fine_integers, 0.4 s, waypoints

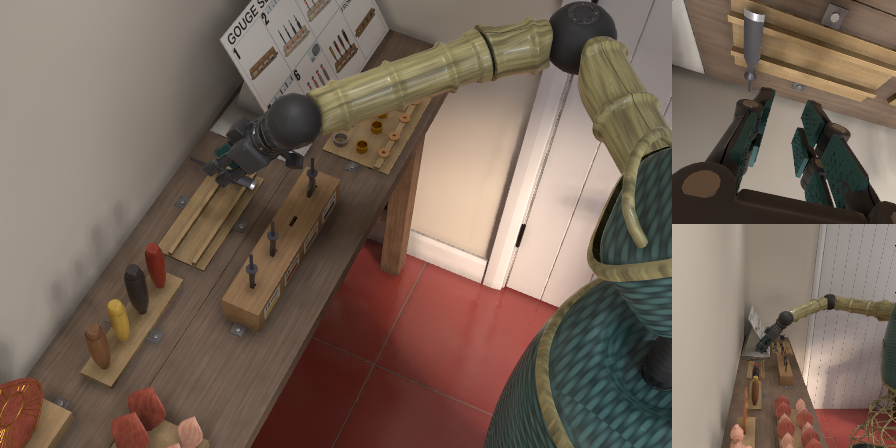R 852 -3 129, 55 22 -81, -37 93 0, 30. Base. Camera -61 630 1497, 41 -41 -81, -68 -74 3
85164,-342,12866,-4772,24695,1582,2999,0,0,0

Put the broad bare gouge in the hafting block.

93067,-3463,7577,-5557,28792,559,3000,1,0,-1
